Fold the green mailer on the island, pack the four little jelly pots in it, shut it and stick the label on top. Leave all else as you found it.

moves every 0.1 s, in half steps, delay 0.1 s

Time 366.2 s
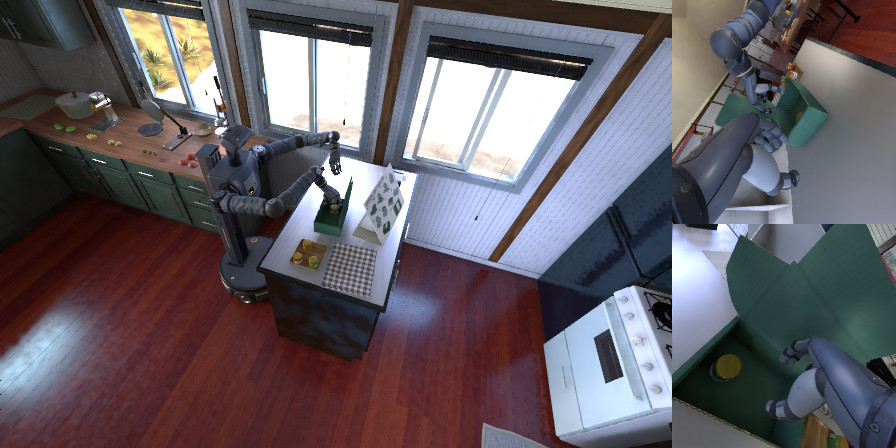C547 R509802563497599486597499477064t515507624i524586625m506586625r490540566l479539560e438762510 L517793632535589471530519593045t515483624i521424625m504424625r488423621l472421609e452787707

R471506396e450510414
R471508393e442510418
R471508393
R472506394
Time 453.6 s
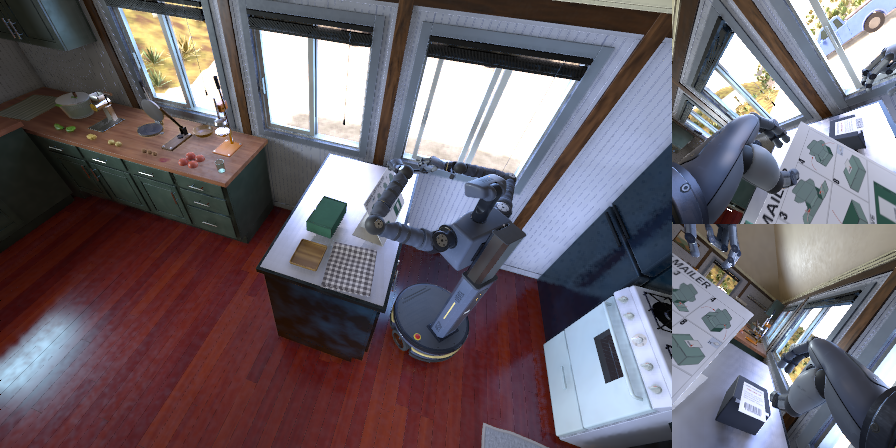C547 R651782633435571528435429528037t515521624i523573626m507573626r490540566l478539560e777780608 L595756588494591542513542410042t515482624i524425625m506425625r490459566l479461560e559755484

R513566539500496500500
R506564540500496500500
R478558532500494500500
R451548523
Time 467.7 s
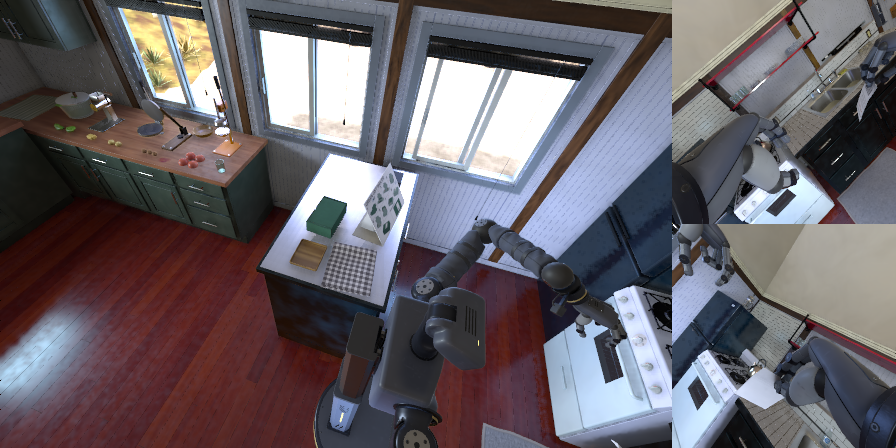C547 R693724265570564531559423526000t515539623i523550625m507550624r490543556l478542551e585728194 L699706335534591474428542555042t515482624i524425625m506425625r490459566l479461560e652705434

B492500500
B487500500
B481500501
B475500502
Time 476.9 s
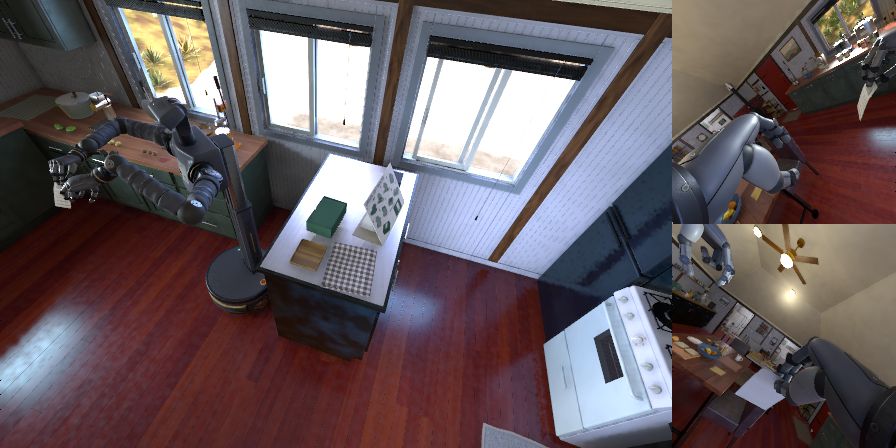C547 R214724507486564425489423437000t515539624i523550625m506550624r490543556l478542551e213728633 L268706463460591486586542529042t515482624i524425625m506425625r490459566l479461560e378705445

L500502497 B472501467
B475501471
R499502496 B478501474
B481500479
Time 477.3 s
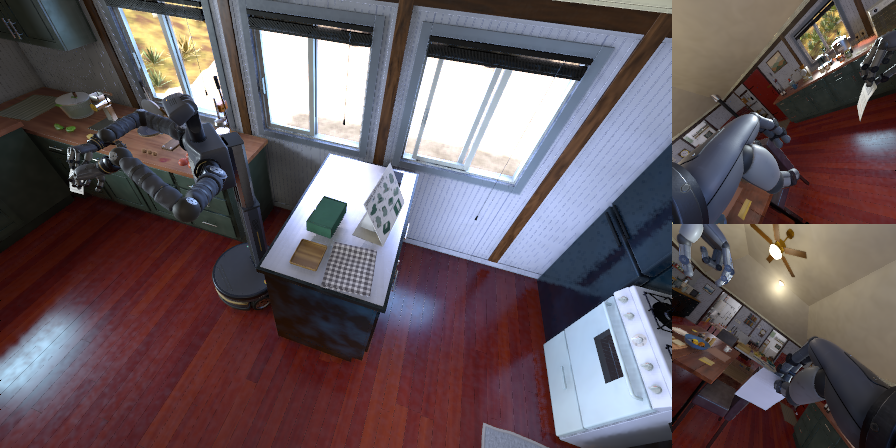C547 R217724529478564427482423438000t515539624i523550625m506550624r490543556l478542551e232728656 L266706479459591491589542519042t515482624i524425625m506425625r490459566l479461560e372705449

R500500497 L500500497 B485500483
B488500486
B492500489
B496500494
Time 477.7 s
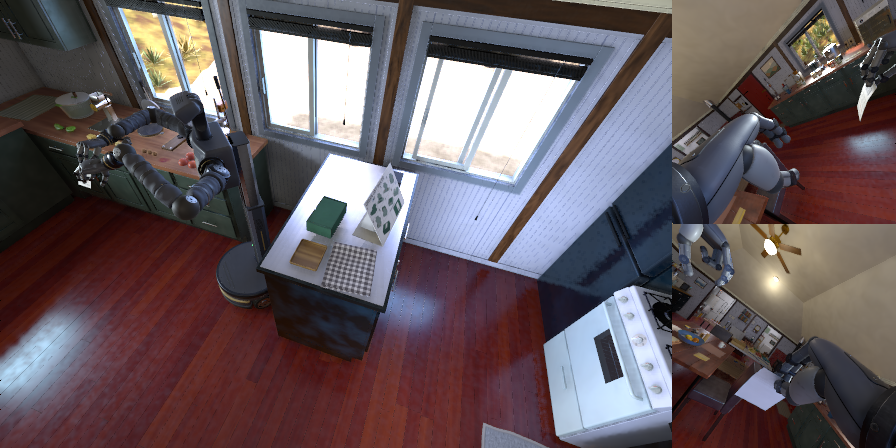C547 R220724539474564428479423439000t515539624i523550625m506550624r490543556l478542551e242728666 L266706487458591493589542514042t515482624i524425625m506425625r490459566l479461560e370705452

hold
R497502497
hold
hold
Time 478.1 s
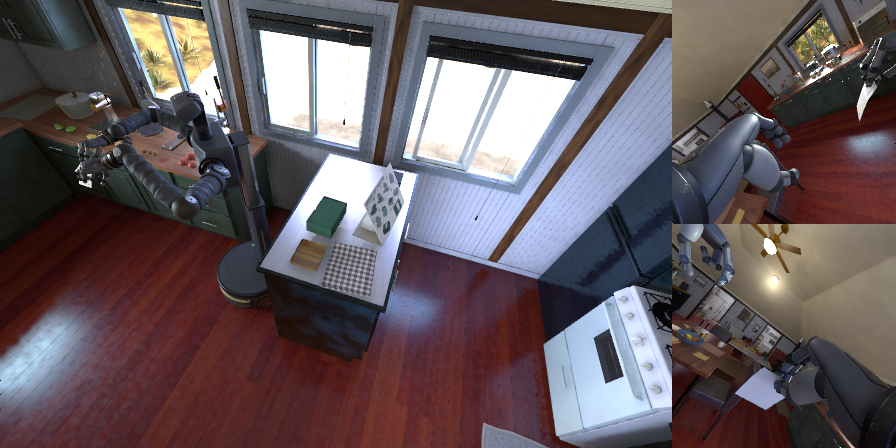C547 R220724539474564428478423439000t515539624i523550625m506550624r490543556l478542551e243728667 L266706487458591494589542514042t515482624i524425625m506425625r490459566l479461560e370705452

hold
hold
hold
hold
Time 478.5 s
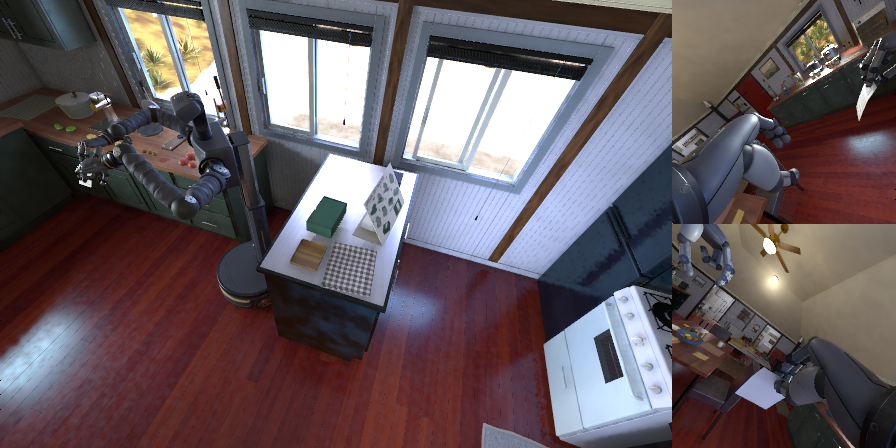C547 R220724540474564428478423440000t515539624i523550625m506550624r490543556l478542551e244728668 L266706488458591494590542514042t515482624i524425625m506425625r490459566l479461560e370705452

hold
B500500502
B500500506
B500500511
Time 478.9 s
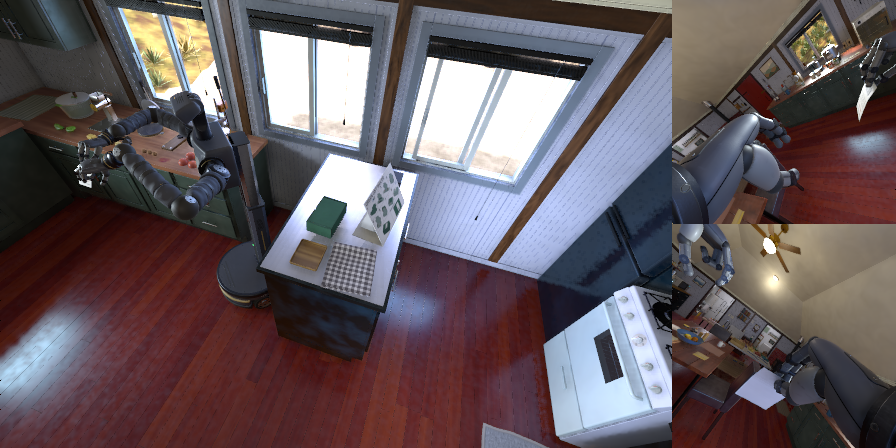C547 R220724540474564428478423439000t515539624i523550625m506550624r490543556l478542551e244728668 L266706487458591494590542514042t515482624i524425625m506425625r490459566l479461560e370705452

B500500516
B499500521
B499500525
R502500499 B499500530
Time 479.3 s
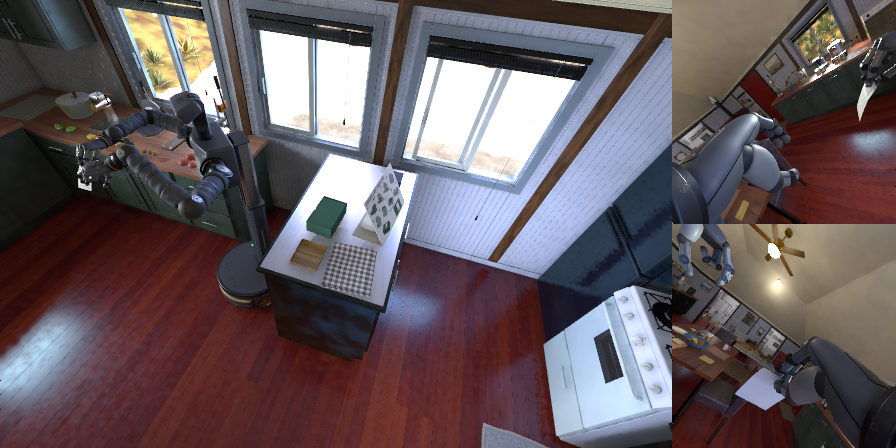C547 R223724532478564427481423438000t515539624i523550625m506550624r490543556l478542551e240728662 L271706483459591491589542519042t515482624i524425625m506425625r490459566l479461560e376705453

L503500500 B499500534
R502500499t500511496 L502500499 B499500538
B499500543
B499500547
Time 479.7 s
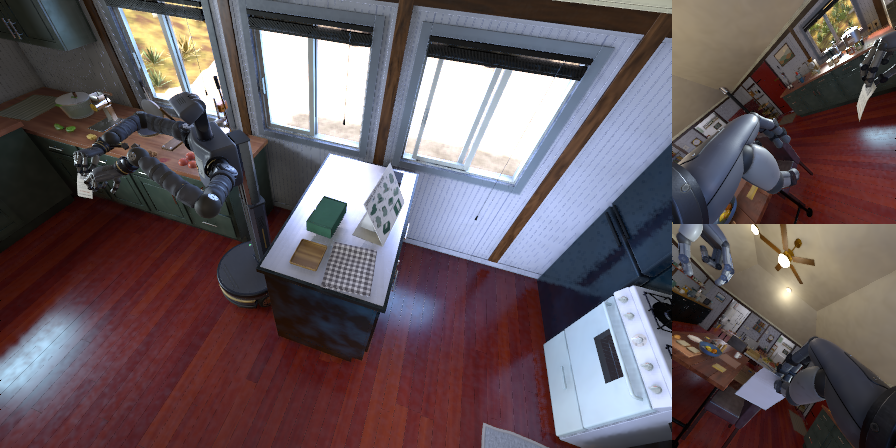C547 R230724518486564425488423437000t515539624i523550625m506550624r490543556l478542551e234728650 L284706474460591487586542528042t515482624i524425625m506425625r490459566l479461560e390706455

B499500551
R502498499 L503500500 B499500554
B498500558
B498500561
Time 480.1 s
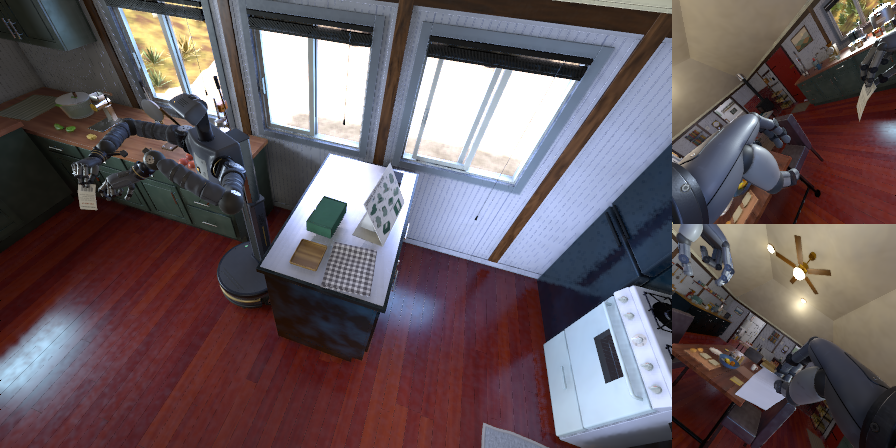C547 R243724498498564423498423436000t515539624i523550625m506550624r490543556l478542551e226728630 L303706464462591481581542541042t515482624i524425625m506425625r490459566l479461560e410706462

L503498500 B498500565
R503500500 B498500568
B498500571
B498500573
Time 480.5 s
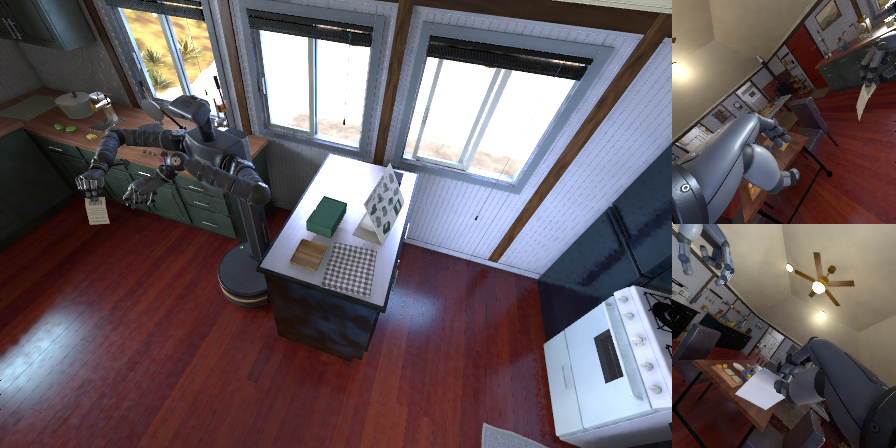C547 R264724478513564425511423437000t515539624i523550625m506550624r490543556l478542551e221728604 L330706455467591474571542557042t515482624i524425625m506425625r490459566l479461560e435706475

B498500576
B498500578
L501500502 B498500581
B498500582
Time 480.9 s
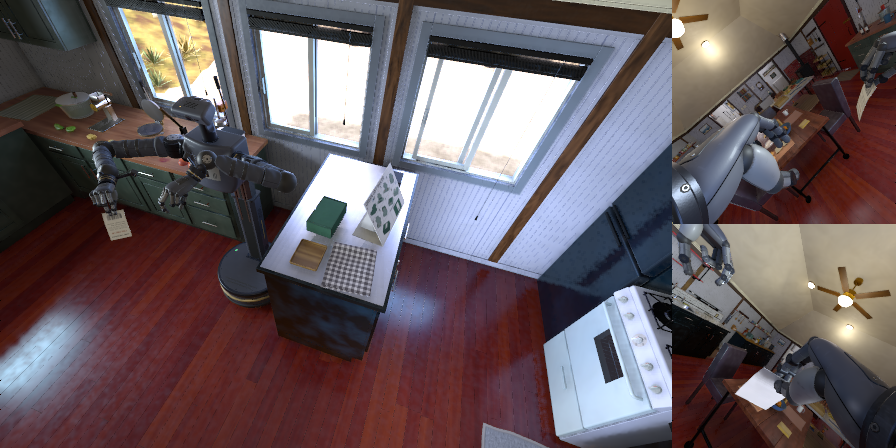C547 R293724459530564430526423441000t515539624i523550625m506550624r490543556l478542551e222728572 L362706453474591467556542571042t515482624i524425625m506425625r490459566l479461560e459706495

B498500584
B498500585
B497500586
B497500586
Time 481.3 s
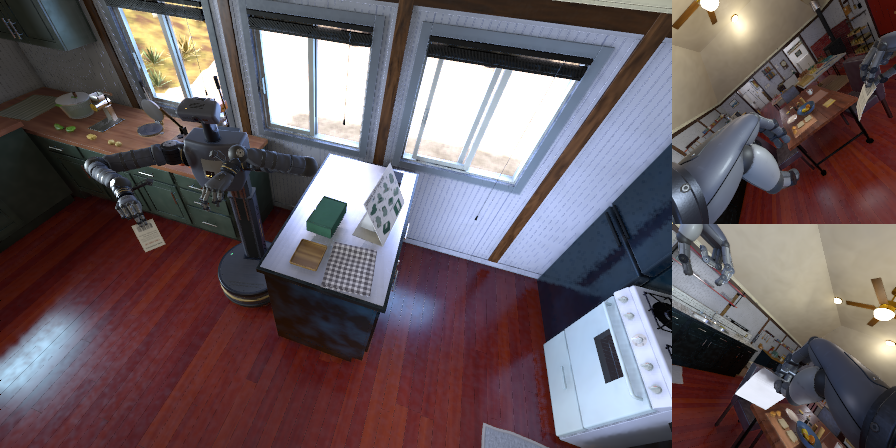C547 R329724447547564440540423449000t515539624i523550625m506550624r490543556l478542551e231728538 L397706458483591461536542583042t515482624i524425625m506425625r490459566l479461560e480706524

B498500587
B498500587
B498500587
B498500587
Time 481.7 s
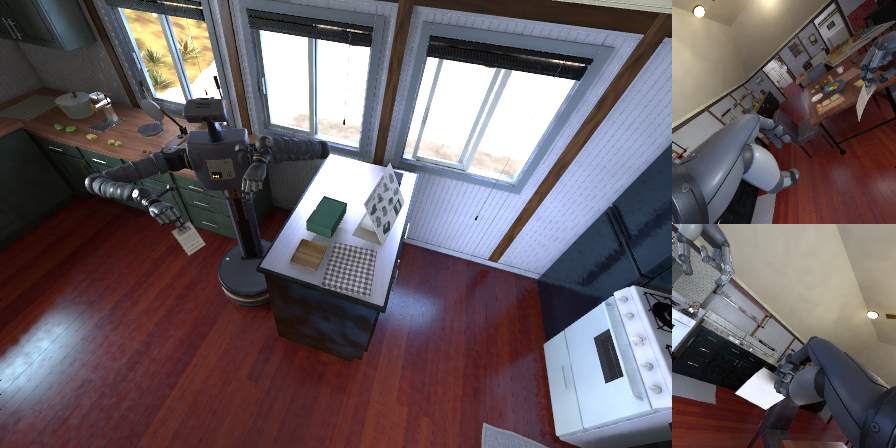C547 R367724444561564454552423461000t515539624i523550625m506550624r490543556l478542551e249728507 L431706473494591458513542590042t515482624i524425625m506425625r490459566l479461560e493706558

B498500586
B497500585
B497500584
B498500583
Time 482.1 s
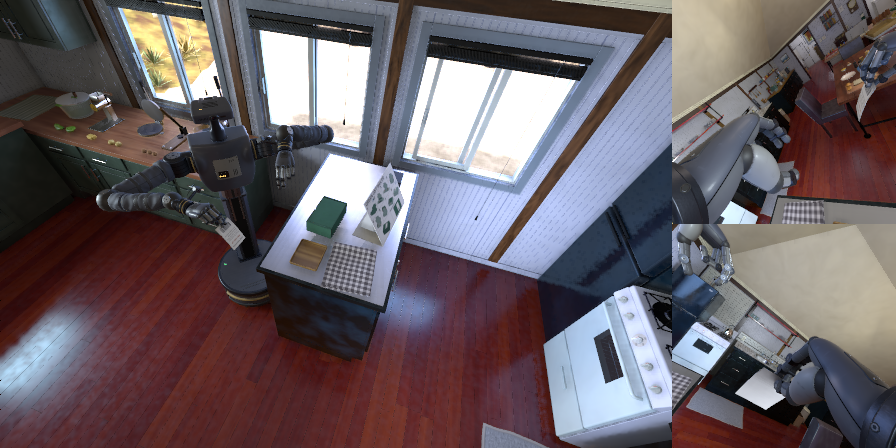C547 R405724452571564471560424476000t515539624i523550625m506550624r490543556l478542551e274728482 L458706496505591458489542590042t515482624i524425625m506425625r490459566l479461560e497706594

B498500580
B498500578
B498500576
B498500574
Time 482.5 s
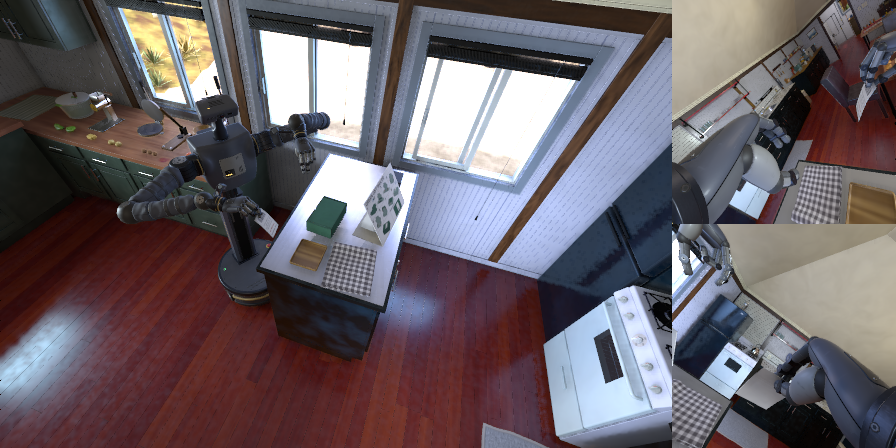C547 R437724467576564489564423491000t515539624i523550625m506550624r490543556l478542551e303728465 L478706523515591460468542585042t515482624i524425625m506425625r490459566l479461560e492706628

B498501571
B498501568
B498501565
B498501562
